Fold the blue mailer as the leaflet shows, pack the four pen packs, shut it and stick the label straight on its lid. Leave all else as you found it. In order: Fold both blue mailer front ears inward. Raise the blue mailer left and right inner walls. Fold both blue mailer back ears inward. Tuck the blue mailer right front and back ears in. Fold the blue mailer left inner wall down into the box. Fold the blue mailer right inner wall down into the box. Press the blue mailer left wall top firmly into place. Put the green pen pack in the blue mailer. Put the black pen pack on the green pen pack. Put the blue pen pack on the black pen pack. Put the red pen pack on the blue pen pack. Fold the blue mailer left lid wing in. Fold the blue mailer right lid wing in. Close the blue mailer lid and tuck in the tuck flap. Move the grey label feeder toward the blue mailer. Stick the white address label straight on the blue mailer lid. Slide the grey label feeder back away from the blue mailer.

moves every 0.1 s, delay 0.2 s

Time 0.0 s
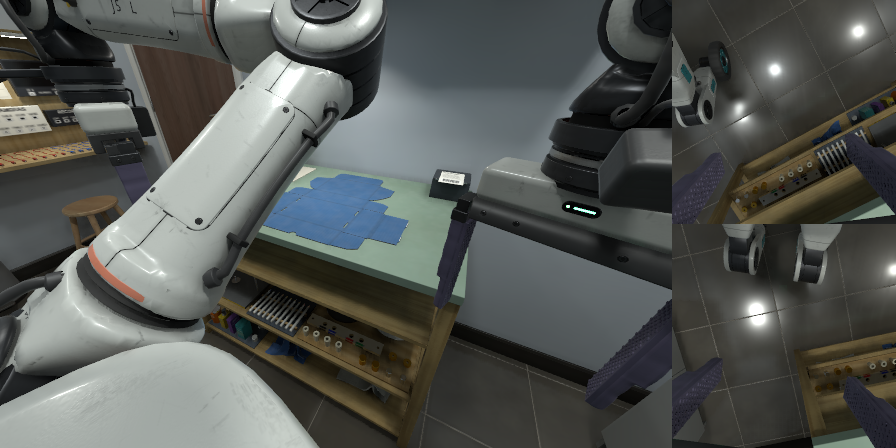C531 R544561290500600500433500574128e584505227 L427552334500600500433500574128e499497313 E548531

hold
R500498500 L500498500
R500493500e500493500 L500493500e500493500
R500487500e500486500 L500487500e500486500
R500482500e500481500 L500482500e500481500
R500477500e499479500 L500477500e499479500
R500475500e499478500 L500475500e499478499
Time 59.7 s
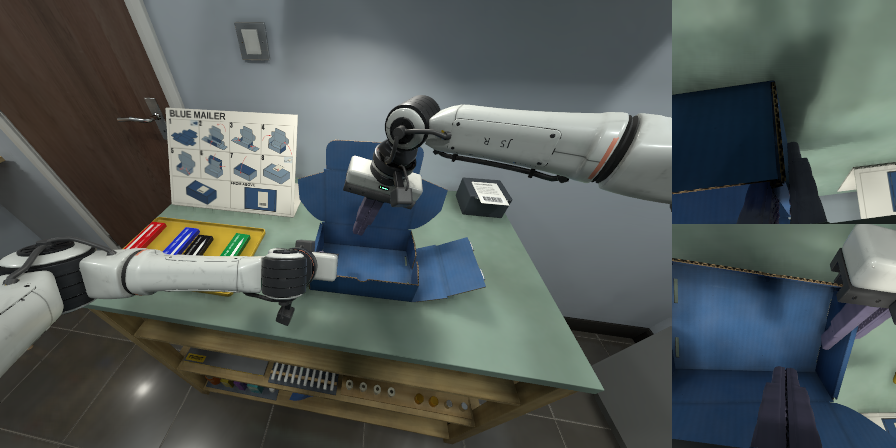C542 R522594347475595521405473513000e590527284 L488621352510569572401501514009e406570299 E510542

R564490487499502506540e551503464
R564493488500501506540
R565493489500501505540
R564498489499502505525
R564504490500502505500
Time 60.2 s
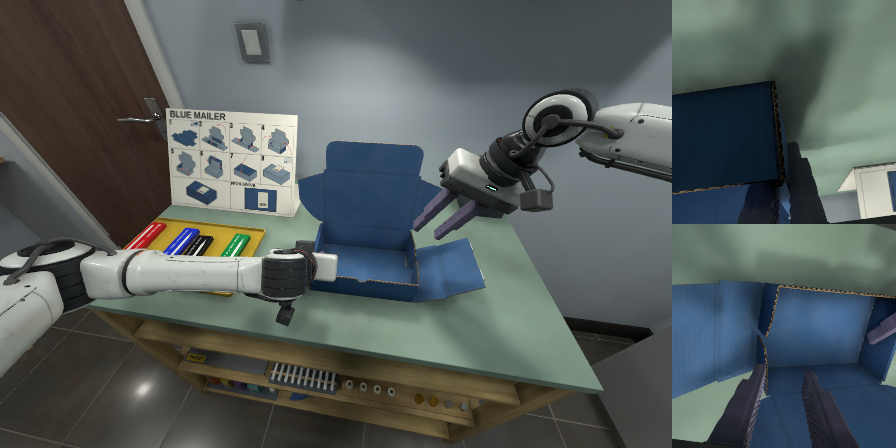C542 R558589340466591523409462515040e617529263 L488621352510569572401501514009e406570299 E510542

R560518490500502505500
R554531491500502505500e517516471
R548542493500501505500e512516476
R541548494501501505500
R515546498501501505500
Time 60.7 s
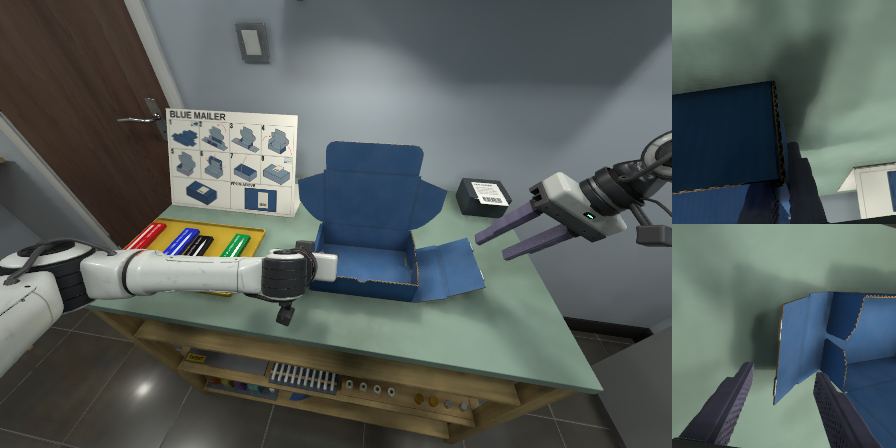C542 R588604334457587525414452518063e629538245 L488621352510569572401501514009e406570299 E510542

R485538503501500505500
R470512506501497503500
R470482507500494500500
R471470507500492498500
R470473507499492497500
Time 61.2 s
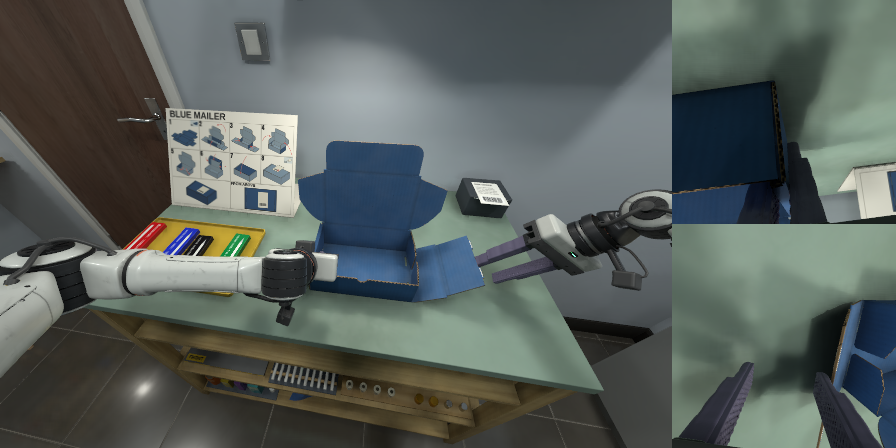C542 R579610336451584523416447512063e628544247 L488621352510569572401501514009e406570299 E510542

R469478507499494497500e489487520 Le501501500
R467481507500496498500e489488519
R464486506500498499500e489490517
R462490506 L499507502498500501500
R463498506501500500500
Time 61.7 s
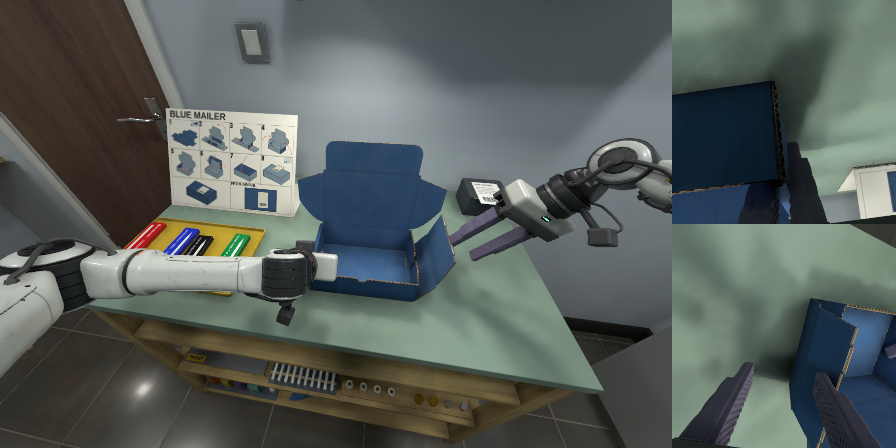C542 R563600339453586519413451505063e622537257 L488621352510569572401501514009e406570299 E510542

R463507506503499500500
R466515506502500499500
R470520505500501497500
R476523504501501492500
R482523504504502488500
